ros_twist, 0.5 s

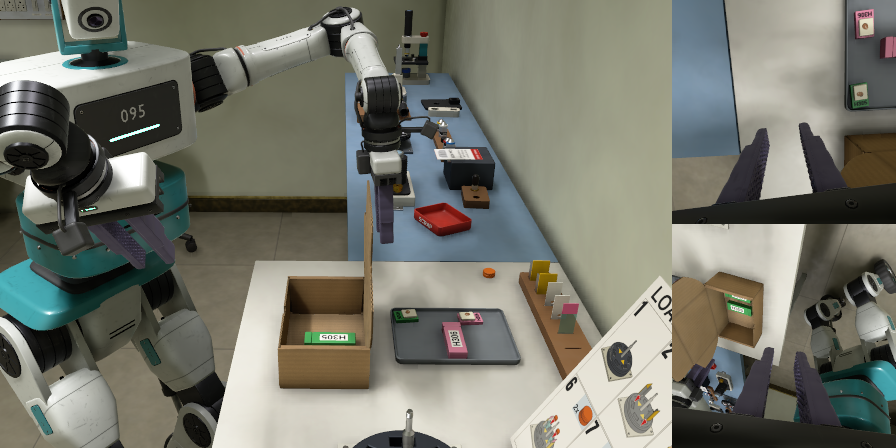R 436 -215 289, -19 57 -80, -80 -57 -21, 26. L 444 305 111, 5 3 -100, 65 -76 1, 38. Base. Camera 1034 -665 680, -53 73 -44, 81 59 0

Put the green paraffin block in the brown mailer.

right_twist: {linear: {x: 0.000, y: 0.000, z: 0.000}, angular: {x: 0.00, y: 0.00, z: 0.00}}
right_gripper: {position: 0.026}
left_twist: {linear: {x: 0.172, y: -0.137, z: -0.054}, angular: {x: -0.07, y: 0.09, z: 0.03}}
left_gripper: {position: 0.038}
cmd_vel: {linear: {x: 0.000, y: 0.000}, angular: {z: 0.000}}
